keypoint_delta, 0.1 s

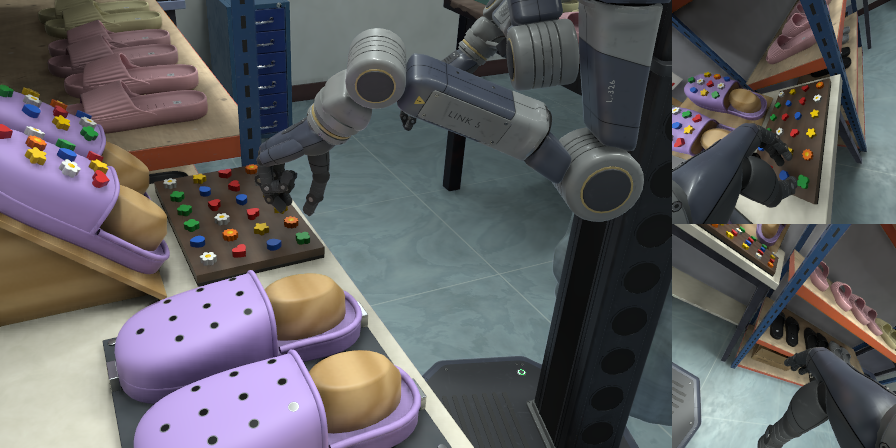R 201 511 1246, 0 100 0, -100 0 -9, 96, tips 15 -12 123, 21 106 124, 4 106 125, -13 107 122, -28 104 102. L -49 448 810, 0 100 1, 89 1 -45, 22, tips 15 -29 124, 23 -66 126, 6 -66 125, -10 -40 65, -21 -39 59. Base. Camera 523, 0 51 86, 100 -1 0

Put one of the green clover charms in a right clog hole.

R500500500 L508514494504499497497499502t500502501i500500500m500499500r500500501l500500501 B500500500
